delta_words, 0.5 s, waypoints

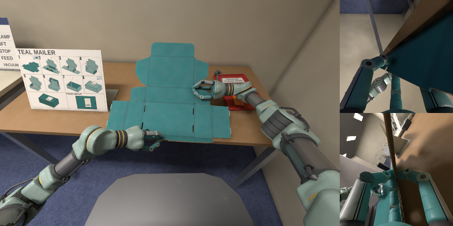R 117 425 554, -99 6 12, 6 100 5, 0, tips 0 -10 143, 7 3 141, -6 -3 139. L -45 497 321, 77 52 38, -53 18 83, 0, tips 0 4 145, 10 -6 144, -4 -4 146. Base. Head -1 47. Camera 1340, 0 73 68, 100 0 0

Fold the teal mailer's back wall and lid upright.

R left 5 down 30 near 40 tipaway 20 ccw 7 tipright 11 open 15t500519488i476487481m521494484 L right 4 up 2 tipnear 6 tipleft 1 open 33t500475481i471517475m532520468 B500500500
